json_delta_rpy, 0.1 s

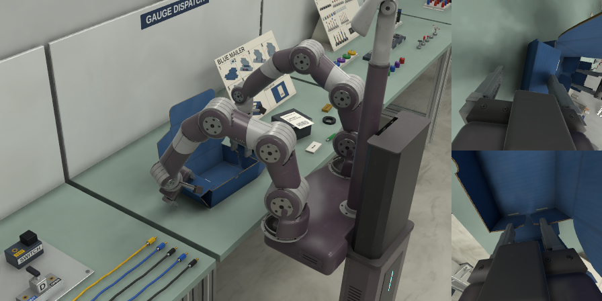R 441 -123 85, 0 0 -100, 100 -7 0, 55. L 467 161 58, 27 -63 -73, -4 -76 65, 94. Base. Camera -585 1309 1174, 52 -68 -53, -79 -62 2

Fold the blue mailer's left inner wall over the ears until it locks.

{"right": {"grip": 0.59}, "left": {"position": {"x": -0.4, "y": -4.1, "z": 8.5}, "rotation": {"roll": 0.1, "pitch": 0.2, "yaw": -0.1}}}
